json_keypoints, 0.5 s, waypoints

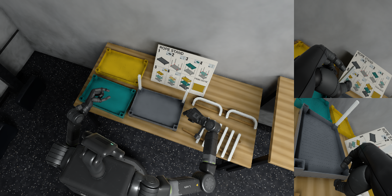R 564 -322 131, 20 23 -95, 40 87 30, 16, tips 15 25 124, 15 69 125, 6 43 74, -10 40 66, -21 39 59. L 473 171 319, 53 -82 -22, -85 -51 -13, 13, tips 15 -27 124, 15 -66 126, 6 -44 75, -10 -40 66, -22 -39 60. Base. Camera 53 -228 1437, 39 14 -91, 33 -94 0
{"right": {"points": [540.0, -349.4, 245.6, 556.6, -337.1, 126.0, 571.1, -306.0, 136.6], "thumb": [15.0, 25.2, 124.0], "index": [15.1, 69.2, 125.0], "middle": [6.2, 43.0, 74.0], "ring": [-9.6, 39.9, 65.7], "little": [-20.9, 39.3, 59.3]}, "left": {"points": [409.5, 269.3, 345.0, 459.3, 162.6, 316.5, 487.1, 179.5, 320.9], "thumb": [14.9, -27.2, 124.2], "index": [15.0, -66.3, 125.8], "middle": [6.2, -43.8, 74.7], "ring": [-9.8, -40.1, 65.9], "little": [-21.6, -38.9, 59.6]}, "base": [0.0, 0.0, 0.000]}

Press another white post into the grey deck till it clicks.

{"right": {"points": [483.1, -442.0, 175.9, 549.8, -472.3, 79.2, 556.8, -436.6, 79.7], "thumb": [14.9, 25.3, 124.0], "index": [15.0, 68.7, 125.0], "middle": [6.1, 43.2, 74.3], "ring": [-9.7, 39.8, 65.7], "little": [-21.4, 39.3, 58.6]}, "left": {"points": [408.8, 269.2, 345.2, 458.8, 162.6, 316.9, 486.3, 179.3, 321.2], "thumb": [14.7, -27.3, 123.7], "index": [14.3, -66.4, 125.1], "middle": [6.1, -43.7, 74.6], "ring": [-9.4, -40.2, 66.1], "little": [-21.2, -39.2, 60.1]}}
